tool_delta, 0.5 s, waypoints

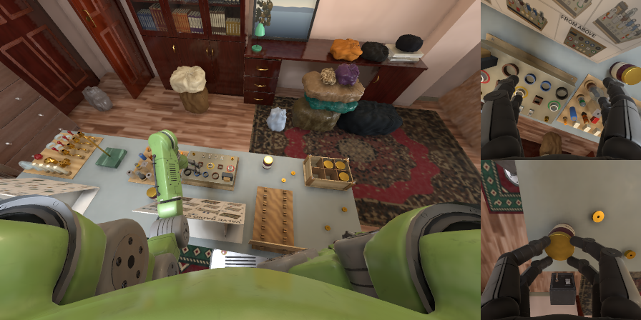R 473 786 41, 0 100 0, 12 0 99, 29, tips 19 -23 145, 18 22 145, -18 17 144, -18 -22 146. L -276 708 355, 0 100 0, -95 0 -31, 126, tips 18 74 147, 18 -74 147, -18 -74 147, -18 74 147. Base. Camera 874, 0 85 52, 100 0 0

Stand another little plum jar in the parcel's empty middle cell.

R500500489500500500485t499512496i500480493m500485494r500519493 L500500500m500500500r500500500 B500500500
